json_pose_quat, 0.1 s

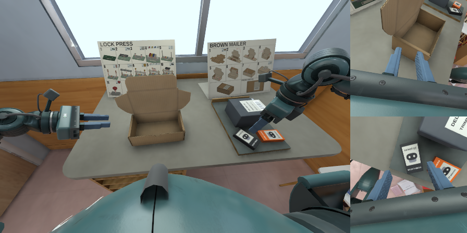R 337 -331 125, 12 7 -99, 55 -83 0, 70. L 422 207 118, 33 -83 -45, -93 -38 1, 29. Base. Head -7 46. Camera 109 -10 434, 69 -8 -72, -12 -99 0
{"right": {"position": [0.337, -0.331, 0.125], "rotation": [0.018, -0.955, -0.288, -0.066], "gripper": 0.070}, "left": {"position": [0.422, 0.207, 0.118], "rotation": [0.295, 0.707, -0.474, 0.433], "gripper": 0.029}, "base": [0.000, 0.000, 0.000], "head": [-0.121, 0.801]}

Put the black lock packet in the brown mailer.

{"right": {"position": [0.336, -0.337, 0.094], "rotation": [0.009, -0.955, -0.295, -0.038]}, "left": {"position": [0.422, 0.207, 0.117], "rotation": [0.295, 0.708, -0.474, 0.432]}}
